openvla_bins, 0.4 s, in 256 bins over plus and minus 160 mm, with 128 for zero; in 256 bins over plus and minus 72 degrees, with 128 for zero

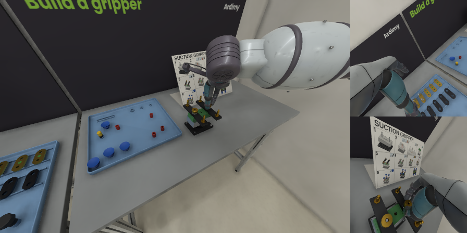R 154 -61 533, -2 72 70, 49 -60 63, 18, tips 21 38 153, 34 76 154, 9 77 154. L -618 -12 140, 0 75 67, 26 64 -72, 119, tips 21 14 152, 30 -130 154, 6 -130 154. Base. Head -15 42. Camera 441, 0 -75 -67

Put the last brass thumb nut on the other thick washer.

128 128 129 128 149 146 6 128 128 128 128 128 128 128 128 128 128 128 128 128 128 128 255 128 128 128 128 128 128 128 128 128 128 128 128 128 128
